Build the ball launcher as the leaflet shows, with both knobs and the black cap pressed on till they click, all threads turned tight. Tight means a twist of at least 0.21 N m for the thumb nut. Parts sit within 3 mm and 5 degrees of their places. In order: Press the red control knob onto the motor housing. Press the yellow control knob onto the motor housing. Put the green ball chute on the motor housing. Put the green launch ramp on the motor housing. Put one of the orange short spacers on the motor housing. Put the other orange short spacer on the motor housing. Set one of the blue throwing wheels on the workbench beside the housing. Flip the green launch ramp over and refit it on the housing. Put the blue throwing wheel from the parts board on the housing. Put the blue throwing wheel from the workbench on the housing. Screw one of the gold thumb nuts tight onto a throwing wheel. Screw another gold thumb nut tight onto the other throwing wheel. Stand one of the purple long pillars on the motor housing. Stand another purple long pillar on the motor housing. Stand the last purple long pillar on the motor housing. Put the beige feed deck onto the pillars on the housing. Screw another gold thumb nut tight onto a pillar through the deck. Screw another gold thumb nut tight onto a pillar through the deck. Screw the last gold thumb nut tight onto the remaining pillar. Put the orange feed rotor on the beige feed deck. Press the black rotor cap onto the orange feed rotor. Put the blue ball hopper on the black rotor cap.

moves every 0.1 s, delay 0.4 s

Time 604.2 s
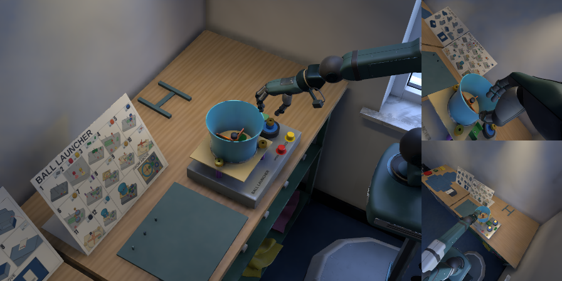C547 R549775536479598505405478524032t516523625i524570625m506570625e670706509

hold
hold
hold
hold
hold
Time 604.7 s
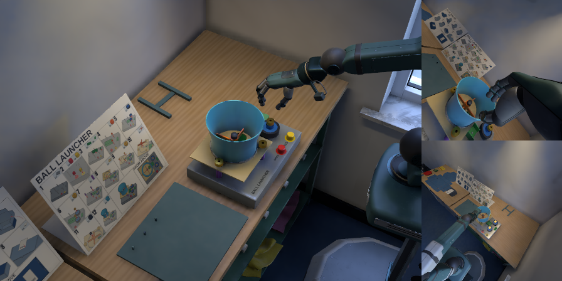C547 R549770536479598505405479524032t516523625i524570625m506570625e672706509

hold
hold
hold
R500499500
hold
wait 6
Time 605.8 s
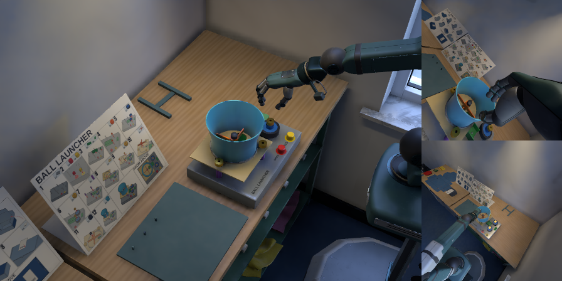C547 R549770536479598505405479524032t516523625i524570625m506570625e672706509

hold
hold
hold
hold
hold
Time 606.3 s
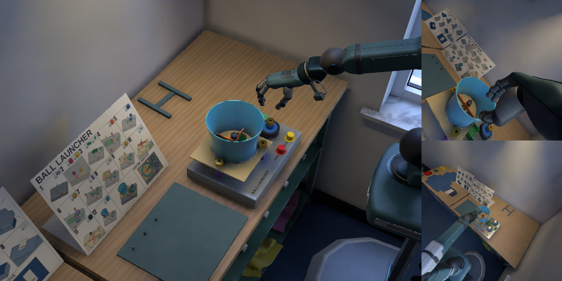C547 R549770536479598505405479524032t516523625i524570625m506570625e672706509

done
